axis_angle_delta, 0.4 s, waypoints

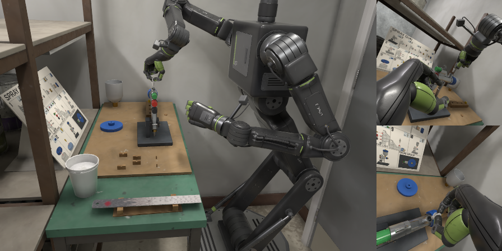R 419 -130 238, 3 -3 -100, 71 -70 5, 0, tips 19 36 106, 19 53 108, 7 45 62, -10 43 56, -22 42 50. L 277 62 197, 7 -98 -16, -92 0 -39, 14, tips 16 -26 124, 15 -67 125, 7 -44 73, -10 -40 66, -22 -39 60. Base. Camera 477 998 534, -17 -90 -40, -98 17 4

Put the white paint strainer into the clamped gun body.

right position: 0.0 0.0 -0.7; rotation: -0.34 -0.75 0.57 0.1; thumb: 0.1 0.4 -0.1; index: 0.1 -0.5 -0.3; middle: 0.0 0.0 0.0; ring: 0.0 0.0 0.0; little: 0.0 0.0 0.0
left position: 0.0 0.0 0.0; rotation: -0.67 -0.02 0.74 0.4; gripper: 1.4; thumb: 0.0 0.0 0.0; index: 0.0 0.0 0.0; middle: 0.0 0.0 0.0; ring: 0.0 0.0 0.0; little: 0.0 0.0 0.0
base: 0.0 0.1 0.0
